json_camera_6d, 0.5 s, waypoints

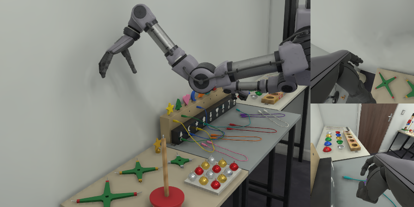R 502 -25 2055, -7 72 69, 98 -9 19, 6, tips 15 31 108, 22 62 109, 5 44 74, -11 40 66, -27 38 59. L -136 -117 1270, 9 97 24, 98 -13 16, 96, tips 15 12 123, 26 -105 124, 5 -106 125, -16 -106 122, -40 -102 103. Base. Camera 806, -6 -94 -34
{"right": {"position": [0.502, -0.025, 2.055], "rotation": [-0.197, -0.685, 0.701, 0.978, -0.089, 0.188], "gripper": 0.006, "thumb": [0.015, 0.031, 0.108], "index": [0.022, 0.062, 0.109], "middle": [0.005, 0.044, 0.074], "ring": [-0.011, 0.040, 0.066], "little": [-0.027, 0.038, 0.059]}, "left": {"position": [-0.136, -0.117, 1.270], "rotation": [-0.184, -0.220, 0.958, 0.979, -0.128, 0.158], "gripper": 0.096, "thumb": [0.015, 0.012, 0.123], "index": [0.026, -0.105, 0.124], "middle": [0.005, -0.106, 0.125], "ring": [-0.016, -0.106, 0.122], "little": [-0.040, -0.102, 0.103]}, "base": [0.000, 0.000, 0.000]}

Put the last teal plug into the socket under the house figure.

{"right": {"position": [0.542, 0.021, 2.114], "rotation": [-0.162, -0.707, 0.689, 0.987, -0.097, 0.131], "gripper": 0.006, "thumb": [0.015, 0.031, 0.109], "index": [0.022, 0.062, 0.109], "middle": [0.005, 0.044, 0.075], "ring": [-0.012, 0.040, 0.065], "little": [-0.027, 0.038, 0.060]}, "left": {"position": [-0.137, -0.117, 1.269], "rotation": [-0.184, -0.219, 0.958, 0.979, -0.128, 0.159], "gripper": 0.096, "thumb": [0.015, 0.012, 0.123], "index": [0.026, -0.105, 0.124], "middle": [0.005, -0.106, 0.125], "ring": [-0.016, -0.106, 0.122], "little": [-0.040, -0.102, 0.103]}, "base": [0.000, 0.000, 0.000]}
